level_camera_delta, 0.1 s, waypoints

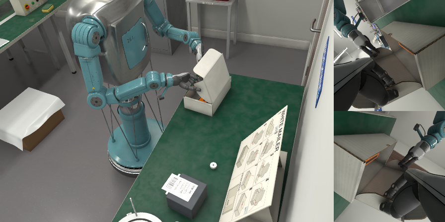R 60 935 1111, 84 23 -49, 50 0 87, 0, tips 14 27 124, 22 40 122, 4 43 123. L 152 936 1275, 86 23 -46, 47 0 88, 0, tips 15 -31 124, 21 -45 123, 4 -45 124. Base. Camera 1880, -7 69 72, 99 10 0

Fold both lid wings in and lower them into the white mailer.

R486525509503498505500t503513497i499498499m500501500 L486525508499500497500t502490497i499505498m500501500 B500500500
